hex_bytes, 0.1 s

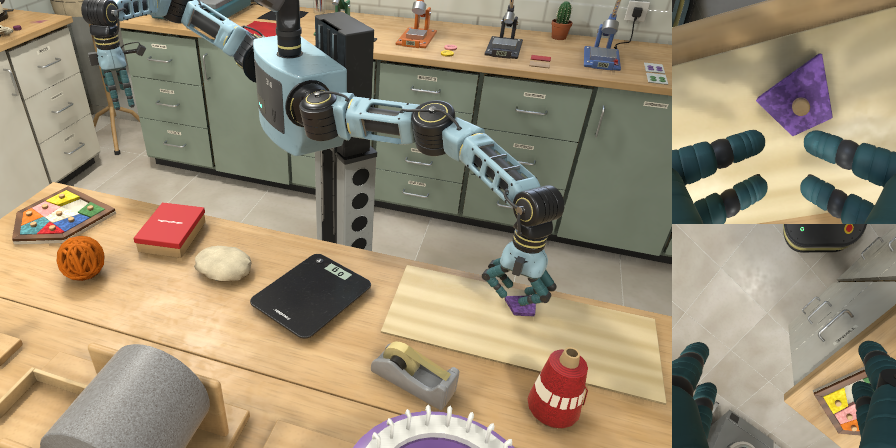R -588 634 1490, 0 100 0, 45 0 -90, 112, tips 19 -66 131, 19 66 131, -19 66 131, -19 -66 131. L 362 805 867, -3 100 -4, 84 0 -55, 24, tips 19 20 109, 19 -20 109, -19 -19 109, -19 20 109. Base. Camera 851, 0 58 81, 100 0 0

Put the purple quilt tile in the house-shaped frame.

82280B7F08027F880000080080080080080080080080080080080080081481980A8067FA800C928008008008008008008008008008008008007C1818800
